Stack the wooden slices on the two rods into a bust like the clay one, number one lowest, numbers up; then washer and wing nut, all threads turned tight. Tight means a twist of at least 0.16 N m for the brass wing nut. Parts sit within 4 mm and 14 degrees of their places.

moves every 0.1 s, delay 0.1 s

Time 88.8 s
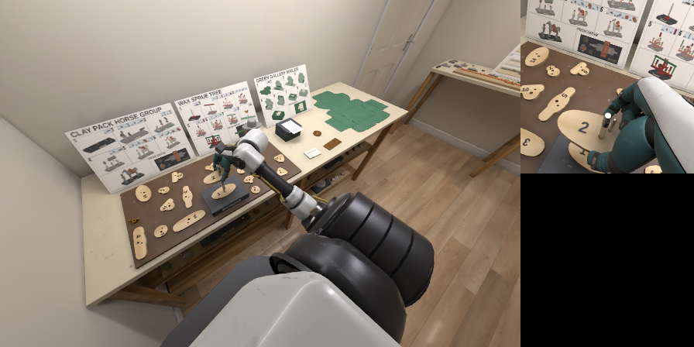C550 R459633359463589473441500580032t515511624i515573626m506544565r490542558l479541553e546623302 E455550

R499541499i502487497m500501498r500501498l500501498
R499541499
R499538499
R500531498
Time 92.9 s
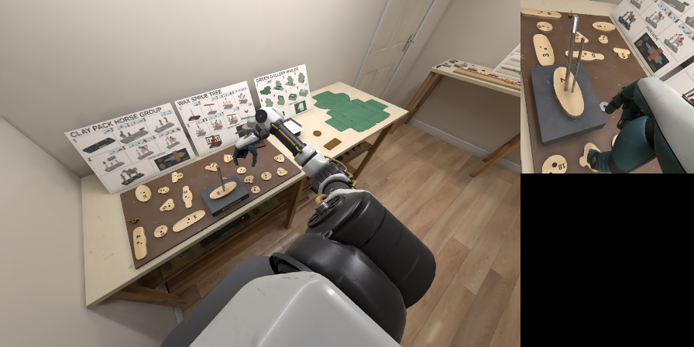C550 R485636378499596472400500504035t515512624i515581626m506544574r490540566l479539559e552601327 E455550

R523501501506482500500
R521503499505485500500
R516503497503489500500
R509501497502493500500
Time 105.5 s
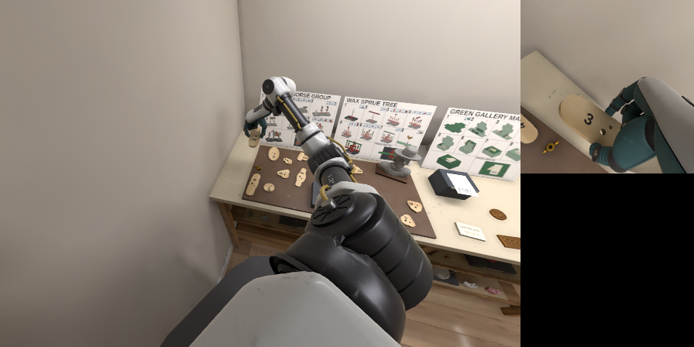C550 R494619404501600500400501509025t515521624i515577625m506545563r490543556l478542551e549592335 E455550

B491492447
B490491438
B489490431
B488489425
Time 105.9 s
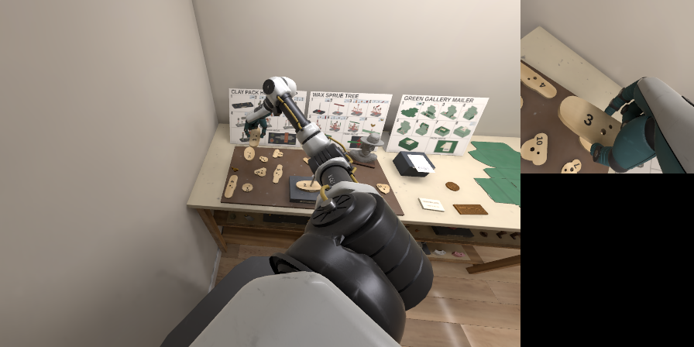C550 R494619404500600500400500509025t515521624i515577625m506545563r490543556l478542551e549592334 E455550

B487489422
B486489421
B487489423
B488489427
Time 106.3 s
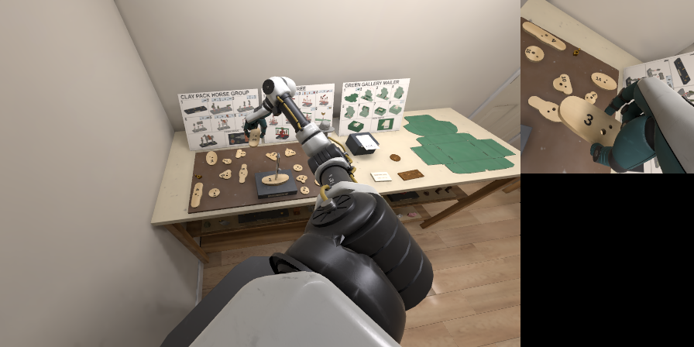C550 R494619404500600500400500509025t515521624i515577625m506545563r490543556l478542551e545592335 E455550

B489490433
B490492442
Rt502511498 B492493451
B494494461
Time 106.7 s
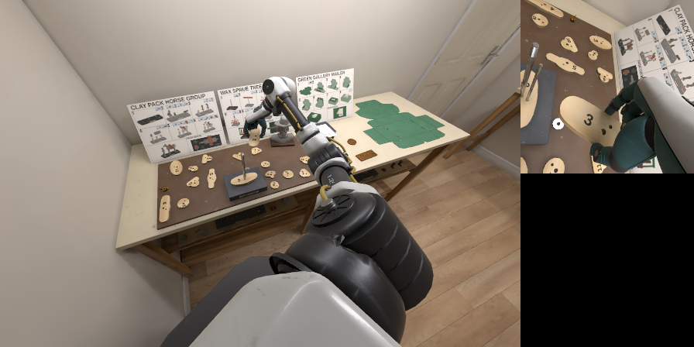C550 R494619404500600500400500509025t515521624i515577625m506545563r490543556l478542551e548592334 E455550

B496496473
B498498486
hold
hold
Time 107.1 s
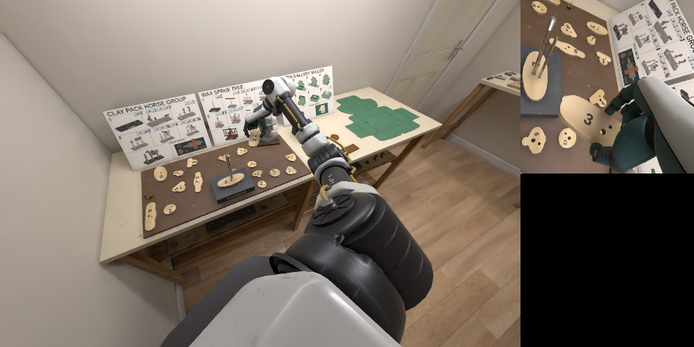C550 R494619404500600500400500509025t516521624i515577625m506545563r490543556l478542551e549592334 E455550

hold
hold
hold
R499497500500501500500
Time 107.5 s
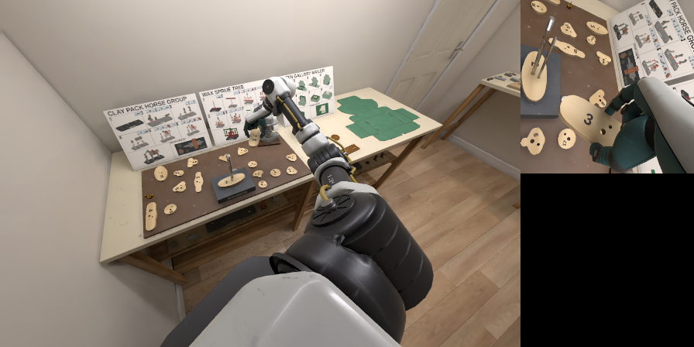C550 R494619404500600500400500509025t516521624i515577625m506545563r490543556l478542551e549592334 E455550

R492495506500504500500
R483493514500509500500
R476492519500513500500
R474490519501517500500
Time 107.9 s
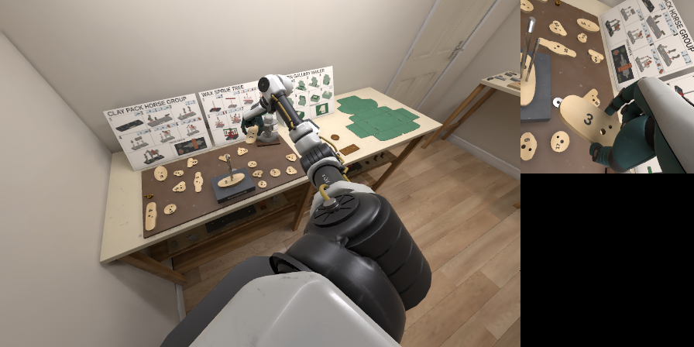C550 R490618408500600500401500517025t516521624i515577625m506545563r490543556l478542551e543592336 E455550

R481490509501518500500
R489491498501519500500
R496491486501519499500
R496492479501519499500
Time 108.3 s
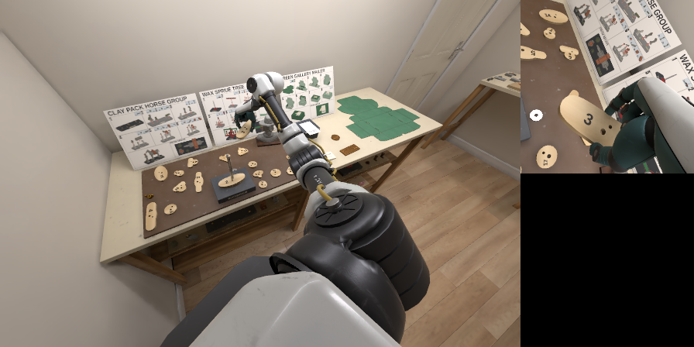C550 R484615411500600500409500541025t516521624i515577625m506545563r490543556l478542551e536594335 E455550

R493492473500518500500
R490493471500518501500
R486493470500518500500
R484493469500519500500
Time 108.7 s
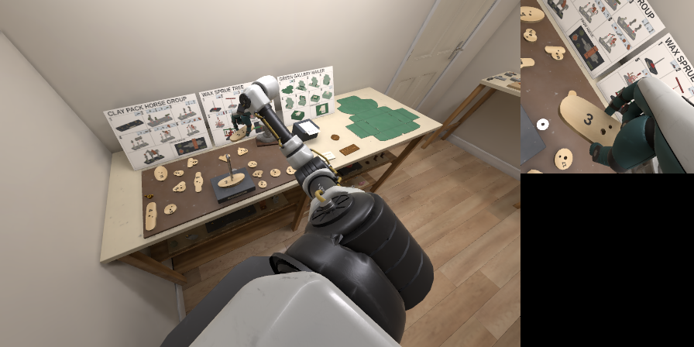C550 R480612400500600500424500565025t516521624i515577625m506545563r490543556l478542551e540603329 E455550

R481493469500519500500
R479494469500518500500
R477494469500518499500
R476494470499517499500
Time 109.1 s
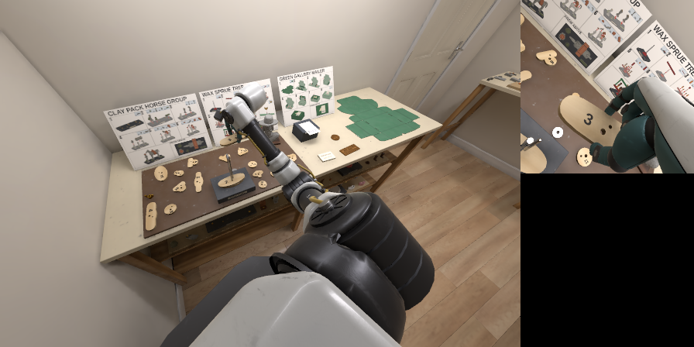C550 R472610388500600501443500582025t516521624i515577625m506545563r490543556l478542551e526612321 E455550

R479494475499514500500
R484495481500510500500
R492497489500506499500
hold
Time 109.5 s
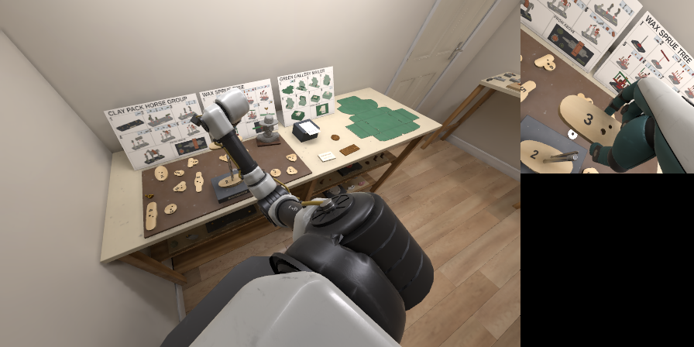C550 R466608380500600500457500590025t516521624i515577625m506545563r490543556l478542551e511616314 E455550

hold
hold
hold
hold
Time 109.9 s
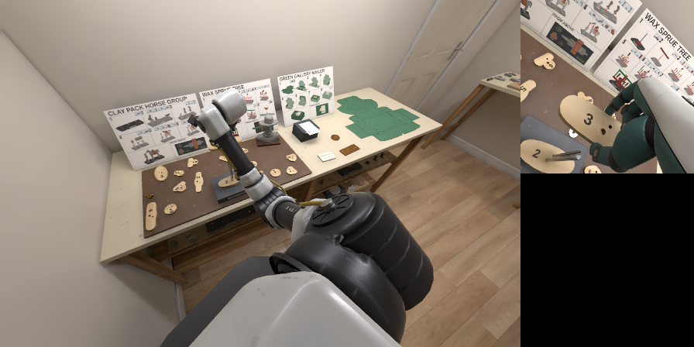C550 R466609380501600500457501590025t516521624i515577625m506545563r490543556l478542551e510616314 E455550

R501498488
R503500479
R504503475500499500500
R503505477
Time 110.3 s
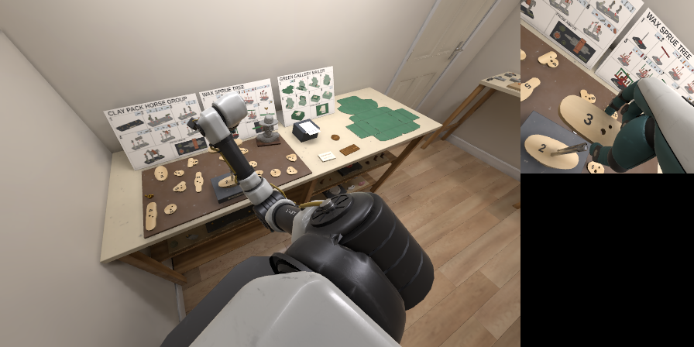C550 R467609374500600500457500590025t516521624i515577625m506545563r490543556l478542551e510619310 E455550

R502505486
R500505494500500500500
R499503499
R499502499
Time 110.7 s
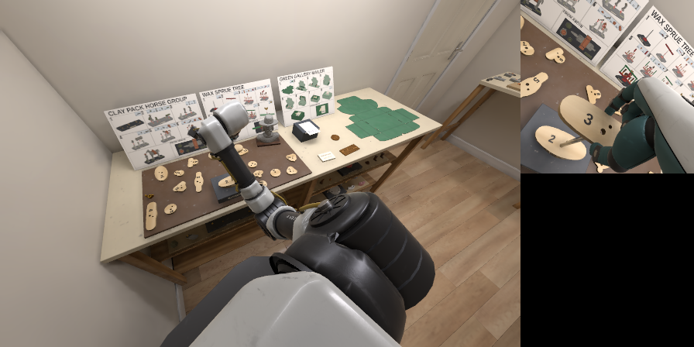C550 R467612371500600500456500590025t516521624i515577625m506545563r490543556l478542551e510621307 E455550

R500502499
R500502498
hold
hold
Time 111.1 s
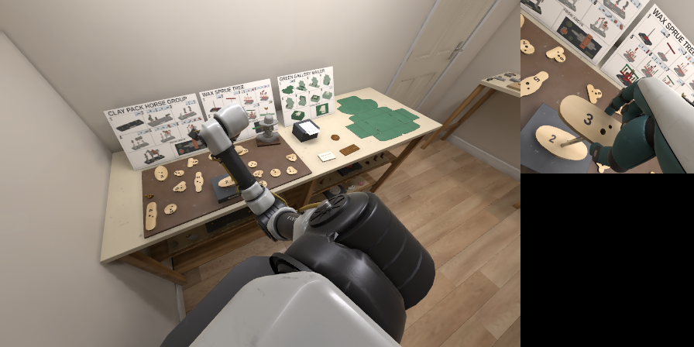C550 R467613371500600500456500590025t516521624i515577625m506545563r490543556l478542551e511622306 E455550

hold
hold
hold
R500498499
hold
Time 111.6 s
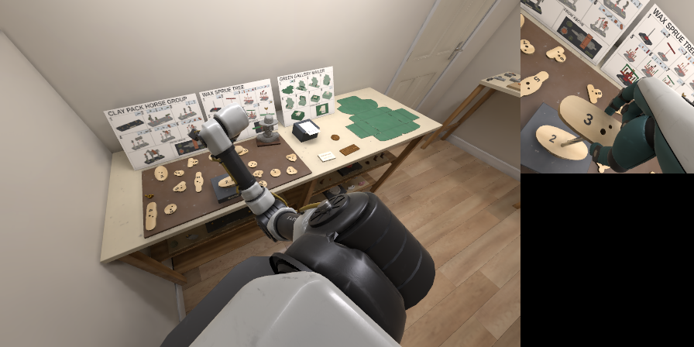C550 R467613371500600500456500590025t516521624i515577625m506545563r490543556l478542551e511622306 E455550

hold
hold
R501504499499500504500t501509499i500491499
R502510500497500508500t501507499i500492499
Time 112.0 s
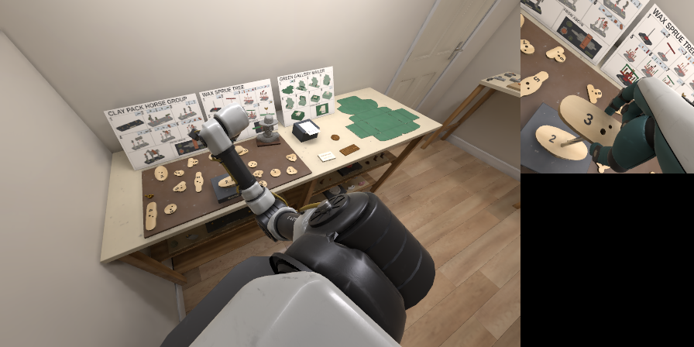C550 R467613371500600500456500590025t516521624i515577625m506545563r490543556l478542551e511622306 E455550

R503509500495500512500t501506499i500494499
R503503500493500515500m500500501r500500501l501500501
R503499500492500517500t500505499i501495499m500500502
R502499500492500517500r500499502l501499502
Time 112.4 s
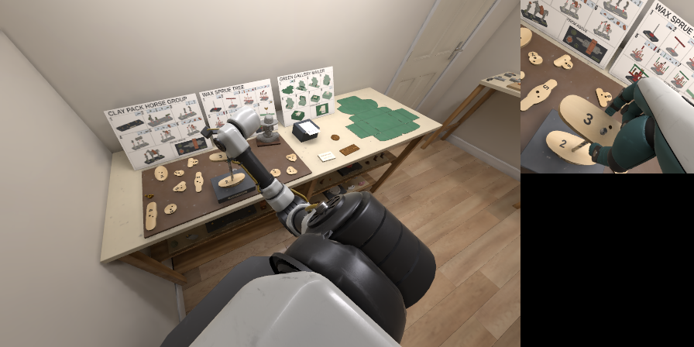C550 R468617372480598491457500590026t517520624i515577625m506545564r490543557l478542552e533620311 E455550

R502499500492500518500i500496500m500499502
R502500500492500518500i500496500m500499502r500499502
R502500499491500518500t499505500l500500501
R501500499492500515500m500500502
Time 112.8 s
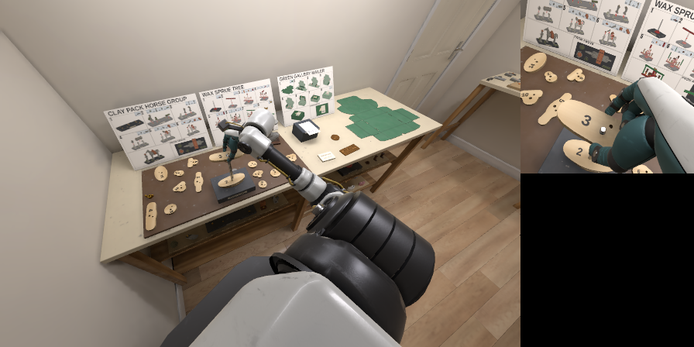C550 R468617372458589480457500590025t516520624i514578625m506544566r490542559l479541553e558609316 E455550

R499498499498500503500r500500501
R497498499504500492500
R496499498505500491500t500504499l501499501
R497502498
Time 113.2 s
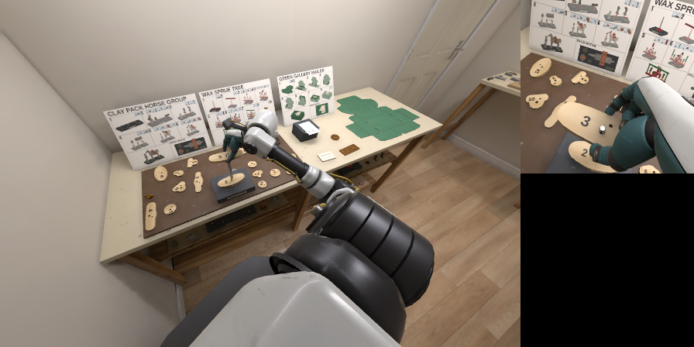C550 R468617371460590481457500590025t515520625i514578625m506544567r490542560l478541554e556611315 E455550

R499504499
R500505499499500501500
R500505499499500503500
R500505499499500503500
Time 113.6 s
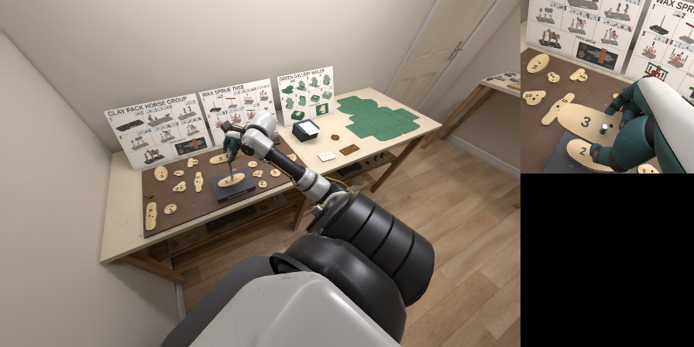C550 R468619371459589480457500590025t515520624i514578625m506544567r490541560l479540555e557611315 E455550

hold
hold
hold
hold
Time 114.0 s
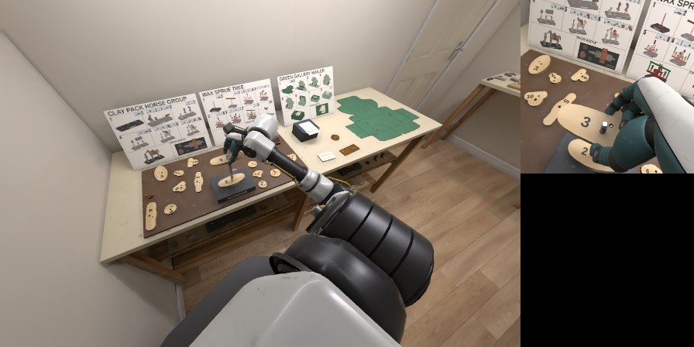C550 R468620371458588480457500590025t515520624i514578625m506544567r490541560l479540555e558611314 E455550

hold
R499499500
hold
hold
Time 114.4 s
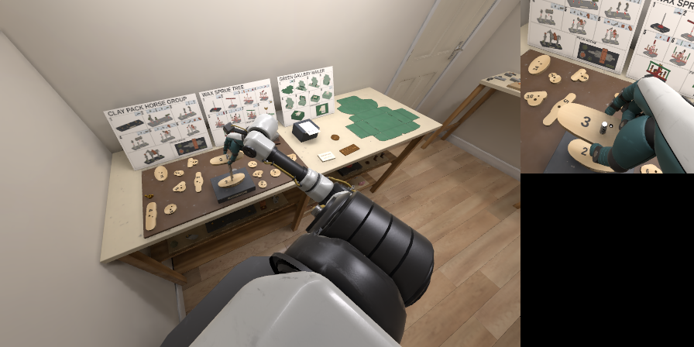C550 R468620372458588480457500590025t515520624i514578625m506544567r490541560l479540555e558611314 E455550

hold
R499511499t501508499i501492499
R499524499t501511498i502488498m500500498r500501498l500501498
R499535499t501512498m500500497
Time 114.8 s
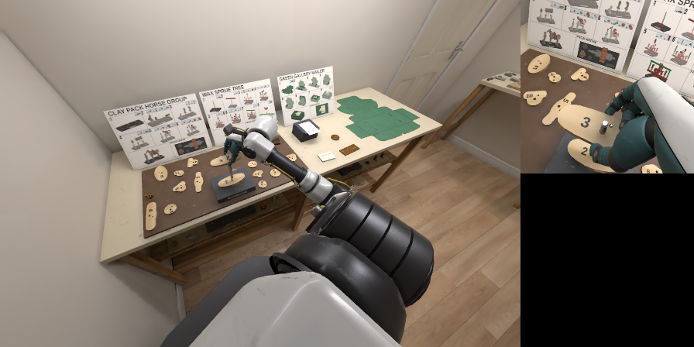C550 R468623372458588480457500590025t515520624i515577625m506544567r490541560l479540555e558612314 E455550

R498537499t501512498r500501497
R499538498m500501498l500501498
R499538498m500501498r500501498
R499538498
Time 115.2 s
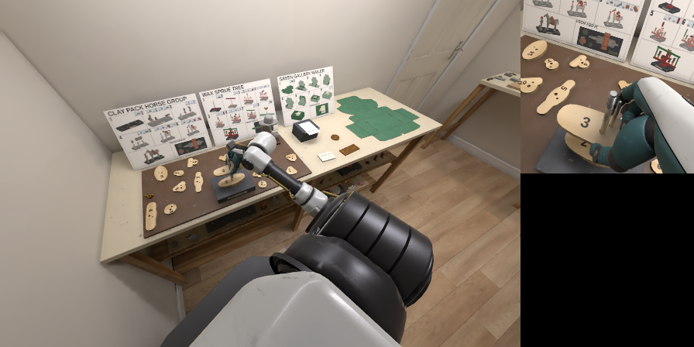C550 R468640371458588480457500590025t515520624i515576625m506545564r490543557l478541552e554620304 E455550

R499536499
R499528499
R499519499t501510498i501492499
R499510499t500503500i500497500
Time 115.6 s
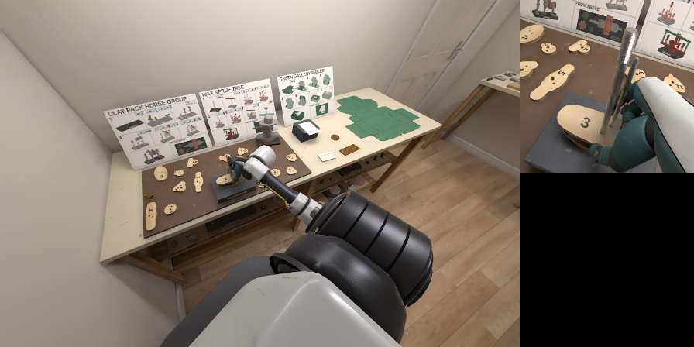C550 R468652372458588480457500590025t515520624i515576625m506545563r490543556l478542551e551623299 E455550

Rt500499500i500501500
Rt500496500i500503500
Rt500496500i500504500
hold
